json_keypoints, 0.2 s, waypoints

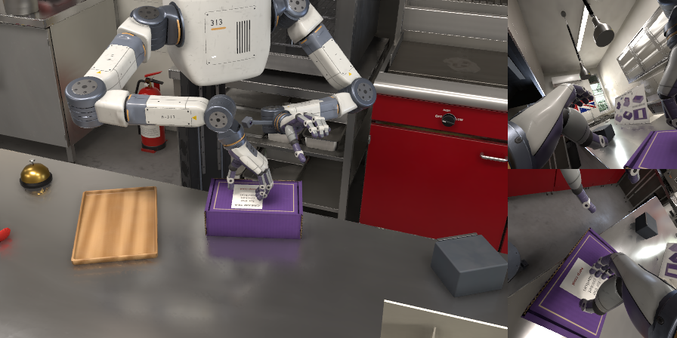R 506 -134 95, -9 -21 -97, 46 86 -22, 55, tips 15 11 124, 21 80 125, 4 81 125, -13 84 121, -27 86 109. L 504 48 173, 92 -8 -37, -38 -17 -91, 81, tips 14 1 124, 21 -94 125, 4 -94 125, -13 -95 122, -27 -93 108. Camera 1657 -684 921, -77 38 -52, 44 90 1
{"right": {"points": [516.1, -109.1, 212.5, 488.5, -166.2, 103.9, 522.9, -101.5, 87.1], "thumb": [15.3, 10.6, 124.4], "index": [20.8, 80.0, 125.3], "middle": [4.2, 81.3, 125.1], "ring": [-13.0, 84.0, 121.3], "little": [-27.3, 86.2, 109.0]}, "left": {"points": [393.3, 57.5, 217.5, 485.2, 39.3, 127.2, 523.4, 56.4, 218.7], "thumb": [14.5, 1.3, 124.4], "index": [21.1, -94.4, 124.9], "middle": [4.2, -94.3, 125.5], "ring": [-12.7, -94.9, 121.6], "little": [-27.3, -93.5, 107.6]}}

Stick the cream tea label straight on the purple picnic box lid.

{"right": {"points": [516.1, -112.1, 208.8, 486.6, -171.9, 101.6, 522.1, -105.0, 82.9], "thumb": [15.3, 10.5, 124.4], "index": [20.9, 83.8, 125.0], "middle": [4.3, 84.2, 125.0], "ring": [-13.0, 84.2, 121.3]}, "left": {"points": [394.4, 56.0, 216.0, 486.2, 37.7, 125.6, 524.5, 54.9, 217.0], "thumb": [14.4, 1.6, 124.4], "index": [21.2, -95.0, 125.1], "middle": [4.2, -94.4, 125.4], "ring": [-12.7, -95.0, 121.6], "little": [-28.0, -96.2, 106.3]}}
